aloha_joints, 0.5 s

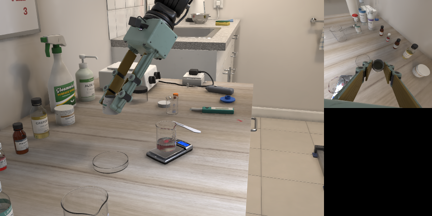R joints -6 57 93 86 30 54, 994 269 129, 36 54 -76, 82 -57 -2, 44. Torso joints 167. Camera 640 1021 404, 26 -90 -34, -96 -27 -1
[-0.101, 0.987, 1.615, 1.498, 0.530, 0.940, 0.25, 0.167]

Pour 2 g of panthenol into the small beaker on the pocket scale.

[-0.138, 1.088, 1.497, 1.287, 0.419, 1.176, 0.22, 0.167]
